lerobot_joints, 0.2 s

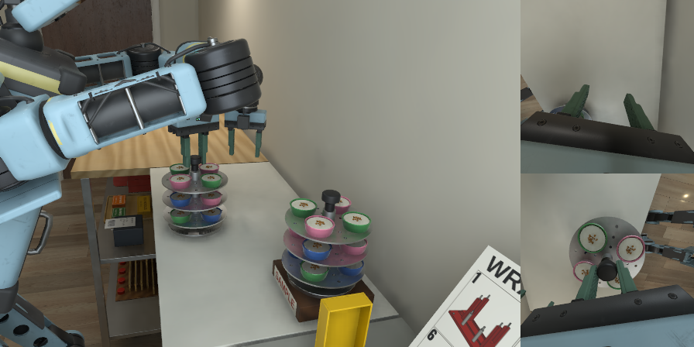R joints 132 17 -99 105 107 -82 -17, 414 -15 174, 0 1 -100, -97 -22 0, 32. L joints 121 16 -100 67 101 -86 105, 600 98 139, 0 -1 -100, 82 -57 0, 63. Torso joints 440. Camera 139 -879 507, 43 82 -37, 89 -45 5
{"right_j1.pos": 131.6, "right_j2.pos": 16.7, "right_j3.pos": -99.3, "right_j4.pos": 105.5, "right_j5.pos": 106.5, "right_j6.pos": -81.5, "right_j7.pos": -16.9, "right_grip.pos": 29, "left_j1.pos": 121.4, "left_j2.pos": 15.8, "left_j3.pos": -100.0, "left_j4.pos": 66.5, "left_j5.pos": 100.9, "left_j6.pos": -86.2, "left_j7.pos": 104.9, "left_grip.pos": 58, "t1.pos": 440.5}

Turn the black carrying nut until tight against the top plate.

{"right_j1.pos": 134.0, "right_j2.pos": 16.3, "right_j3.pos": -102.4, "right_j4.pos": 105.4, "right_j5.pos": 108.3, "right_j6.pos": -78.8, "right_j7.pos": 11.6, "right_grip.pos": 0, "left_j1.pos": 121.0, "left_j2.pos": 15.6, "left_j3.pos": -100.1, "left_j4.pos": 66.3, "left_j5.pos": 100.8, "left_j6.pos": -86.0, "left_j7.pos": 104.7, "left_grip.pos": 58, "t1.pos": 442.4}
